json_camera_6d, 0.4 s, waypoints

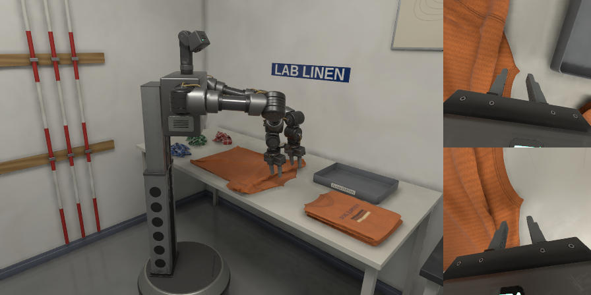R 291 139 1624, 17 87 47, 67 24 -70, 40. L 426 96 1747, 20 85 49, 67 24 -70, 40. Base. Camera 736, 1 -95 -32
{"right": {"position": [0.291, 0.139, 1.624], "rotation": [0.719, -0.436, 0.541, 0.673, 0.245, -0.698], "gripper": 0.040}, "left": {"position": [0.426, 0.096, 1.747], "rotation": [0.714, -0.464, 0.523, 0.671, 0.245, -0.699], "gripper": 0.040}, "base": [0.000, 0.000, 0.000]}

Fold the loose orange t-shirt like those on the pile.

{"right": {"position": [0.292, 0.192, 1.659], "rotation": [0.719, -0.437, 0.540, 0.673, 0.245, -0.698], "gripper": 0.037}, "left": {"position": [0.423, 0.150, 1.784], "rotation": [0.715, -0.464, 0.523, 0.671, 0.247, -0.699], "gripper": 0.035}, "base": [0.000, 0.000, -0.001]}
